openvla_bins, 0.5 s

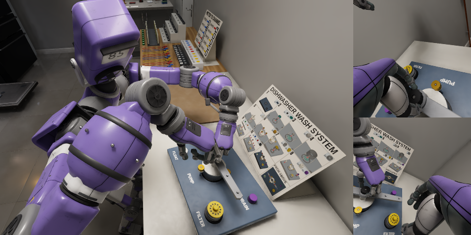R 51 103 482, 0 75 66, 100 6 -8, 39, tips 15 20 125, 24 74 126, 6 74 126, -10 40 66. L 152 138 693, 1 75 66, 27 -64 72, 28, tips 15 -24 125, 23 -67 125, 6 -66 126, -10 -43 55. Base. Camera 730, -1 -75 -66

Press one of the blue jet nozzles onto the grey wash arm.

128 128 128 128 128 128 106 128 128 128 128 128 128 128 128 128 128 128 128 128 127 128 128 20 31 112 128 134 128 128 122 128 128 121 128 128 130 134 128 128 128
